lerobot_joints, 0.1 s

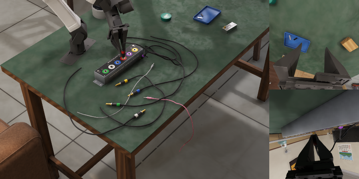R joints 36 -28 152 34 148 65, 286 -290 62, 66 -57 -49, 66 75 1, 12. L joints -1 24 78 78 86 1, 396 295 108, 0 -7 -100, -4 100 -7, 75. Camera 1075 -1524 1229, -37 63 -69, 87 49 -3
{"right_j1.pos": 35.7, "right_j2.pos": -28.4, "right_j3.pos": 151.9, "right_j4.pos": 34.3, "right_j5.pos": 147.9, "right_j6.pos": 64.6, "right_grip.pos": 16, "left_j1.pos": -1.3, "left_j2.pos": 24.0, "left_j3.pos": 78.4, "left_j4.pos": 77.5, "left_j5.pos": 86.1, "left_j6.pos": 1.2, "left_grip.pos": 100}

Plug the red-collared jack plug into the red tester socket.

{"right_j1.pos": 35.8, "right_j2.pos": -25.1, "right_j3.pos": 149.5, "right_j4.pos": 38.0, "right_j5.pos": 148.5, "right_j6.pos": 70.0, "right_grip.pos": 12, "left_j1.pos": -1.3, "left_j2.pos": 24.0, "left_j3.pos": 78.4, "left_j4.pos": 77.5, "left_j5.pos": 86.1, "left_j6.pos": 1.2, "left_grip.pos": 100}
